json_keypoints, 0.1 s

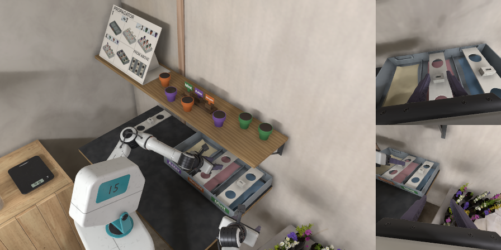R 483 -251 1059, 65 28 -71, 38 -92 0, 77. L 630 119 971, 75 11 -65, 14 -99 0, 54. Base. Camera -77 -660 2153, 43 61 -66, 82 -57 -1
{"right": {"points": [404.6, -284.2, 1143.2, 464.4, -206.5, 1058.8, 501.6, -295.7, 1058.3]}, "left": {"points": [539.5, 106.5, 1049.0, 635.0, 83.0, 971.0, 624.5, 155.8, 970.9]}, "base": [0.0, 0.0, 0.000]}

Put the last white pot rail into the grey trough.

{"right": {"points": [404.8, -284.1, 1143.2, 464.5, -206.4, 1058.7, 501.7, -295.7, 1058.3]}, "left": {"points": [531.3, 108.7, 1060.0, 626.8, 85.2, 982.0, 616.2, 158.0, 981.9]}}
